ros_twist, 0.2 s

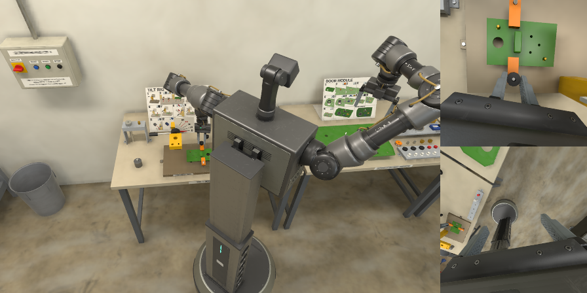R 409 -285 652, 0 0 -100, 0 -100 0, 110. L 258 509 73, -28 -20 -94, -57 82 0, 27. Base. Camera -694 -361 1341, 56 42 -71, 63 -78 3

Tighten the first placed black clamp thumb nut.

right_twist: {linear: {x: 0.000, y: 0.000, z: 0.000}, angular: {x: 0.00, y: 0.00, z: 0.00}}
right_gripper: {position: 0.110}
left_twist: {linear: {x: 0.000, y: -0.008, z: 0.000}, angular: {x: 0.00, y: -0.02, z: -2.07}}
left_gripper: {position: 0.022}
cmd_vel: {linear: {x: 0.000, y: 0.000}, angular: {z: 0.00}}
